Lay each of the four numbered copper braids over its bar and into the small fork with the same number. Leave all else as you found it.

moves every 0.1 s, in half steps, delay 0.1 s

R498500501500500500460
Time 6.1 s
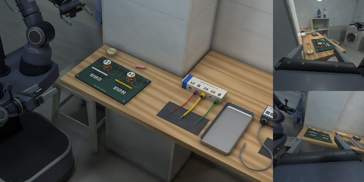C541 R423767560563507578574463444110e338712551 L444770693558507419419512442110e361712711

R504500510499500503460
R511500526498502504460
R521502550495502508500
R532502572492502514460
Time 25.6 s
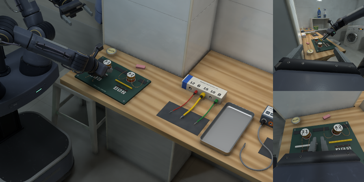C541 R486793624551564558575500434014e386720588 L444770693559507419419512442110e361712711

R556514522502504496500
R537514517502504496500
R517512513
R506504506
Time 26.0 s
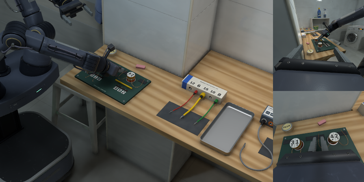C541 R495796628553562558574500432014e392726591 L444770693559507419419512442110e361712711

R501500502
hold
hold
hold
R505502509
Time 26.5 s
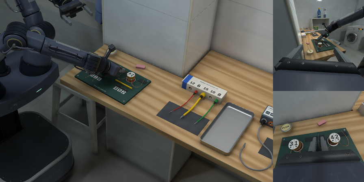C541 R496796629553562558574500432014e393727591 L444770693558507419419512442110e361712711

R513506518
R519510523
R521512527
R519514523
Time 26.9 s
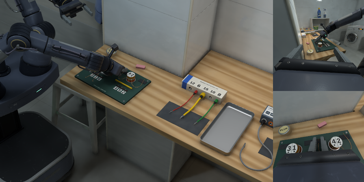C541 R499798633553562558574500432014e396729594 L444770693559507419419512442110e361712711

R513514518
R506512510
R502506503
R500502500
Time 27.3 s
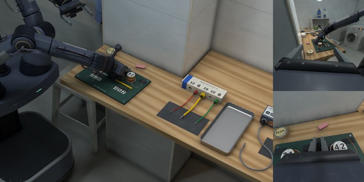C541 R502801636553562558574500432014e399734596 L444770693558507419419512442110e361712711

hold
R497500499500500500497
hold
hold
R497500499500500500497
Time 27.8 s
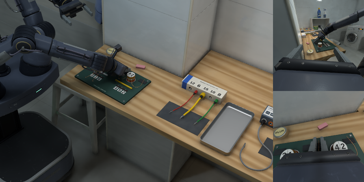C541 R502801636553562558574500432011e399734596 L444770693558507419419512442110e361712711

hold
R500500500500500500497
hold
hold
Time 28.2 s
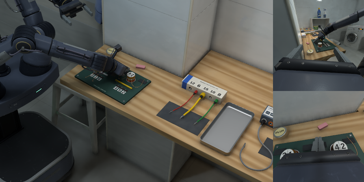C541 R502801636553562558574500432000e399734596 L444770693558507419419512442110e361712711

hold
hold
R496482498
R494462494
R492436486
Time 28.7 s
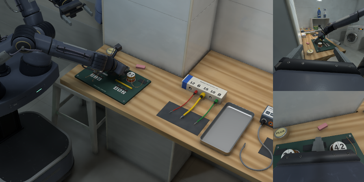C541 R502797636553562558574500432000e398732596 L444770693558507419419512442110e361712711

R489424474e475468506
R482424459498500501500e472464496
R475432445e470464481
R469450427
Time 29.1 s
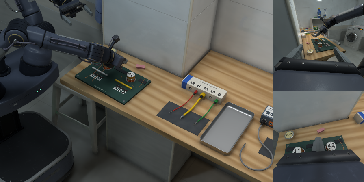C541 R499784629553562557573500432000e393726596 L444770693558507419419512442110e361712711

R465470420499500503500
R462492418
R462512418
R466536425498500501500
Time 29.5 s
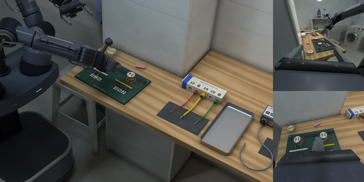C541 R492779612553563557573500432000e387720588 L444770693558507419419512442110e361712711

R470552439
R476562456
R484562470
R491548485498500501500
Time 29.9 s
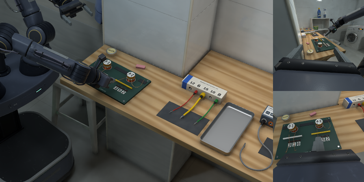C541 R486791600552564557573500432000e385721579 L444770693558507419419512442110e361712711

R495532491
R495514496
hold
hold
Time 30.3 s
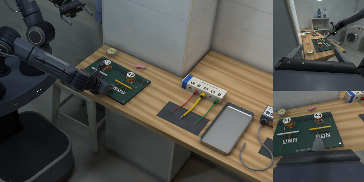C541 R486797599552564556573500432000e386723577 L444770693558507419419512442110e361712711

R498498497
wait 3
R496502498
R496506498
R498508497
R498510497
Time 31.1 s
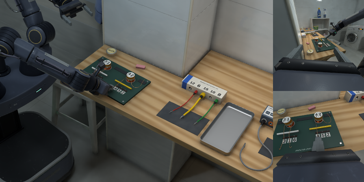C541 R486798599552564556574500432000e387724577 L444770693558507419419512442110e361712711

R499510498
R497510499
R497508499
hold
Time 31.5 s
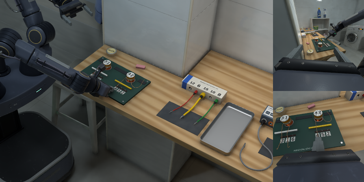C541 R486801599552564556573500432000e388725576 L444770693558507419419512442110e361712711

R498502497
hold
R499500498
R500500500
hold
R500498500
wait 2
